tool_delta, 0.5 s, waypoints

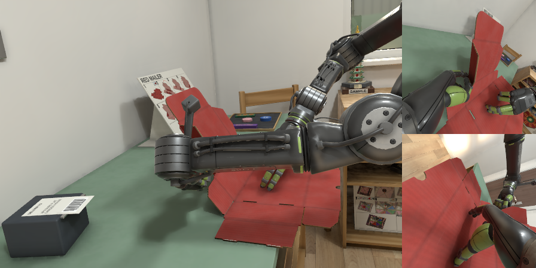R 153 338 808, -45 88 16, -42 -5 -91, 96, tips 15 -15 122, 23 105 124, 6 106 126, -10 40 66, -21 38 60. L 18 264 696, 72 46 52, 65 -19 -73, 0, tips 32 -78 94, 28 -109 121, 6 -40 64, -10 -38 59, -22 -37 54. Base. Camera 1132, -2 25 97, 100 10 0

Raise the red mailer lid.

R510496512501501500496t512521505i504487503m501500500r500500500l500500500 L500505503493490505500t501500500i502503501m500500500r500500500l500500500 B500500500
